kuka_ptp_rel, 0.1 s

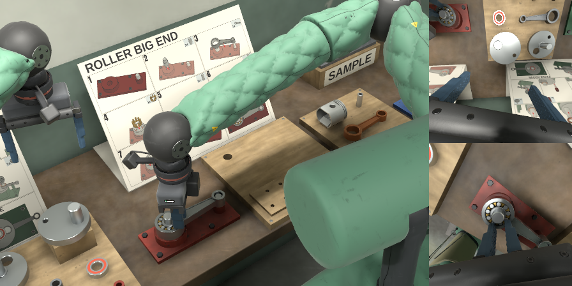R joints 110 11 -94 119 -76 79 41, 525 225 917, 0 0 -100, 91 -41 0, 17. L joints 145 66 -119 120 113 -101 51, 629 431 1083, 2 5 -100, -2 100 5, 110. Torso joints 479. Camera -211 351 1743, 73 -21 -65, -31 -95 -5

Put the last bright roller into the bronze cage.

; hold
